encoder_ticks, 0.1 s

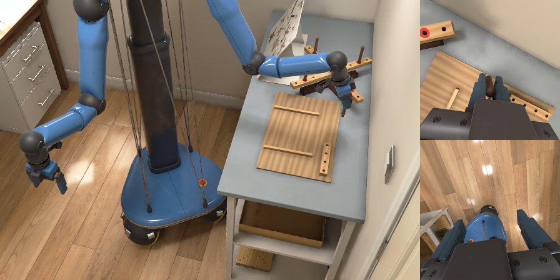R joints 45 12 101 0 -113 -7, 378 -513 925, 0 0 -100, -62 -79 0, 94. L joints 48 22 91 -7 -94 21, 422 642 956, 12 32 -94, 95 -33 1, 17. Torso joints 738. Base. Camera 1509 -334 2229, -64 23 -73, 36 93 -1
2559,2189,3197,2048,759,1969,94,2598,2293,3084,1965,979,2287,17,738,0,0,2048

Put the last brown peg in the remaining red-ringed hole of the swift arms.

2559,2189,3197,2047,759,1969,94,2666,2308,3080,1984,977,2217,0,738,0,0,2048
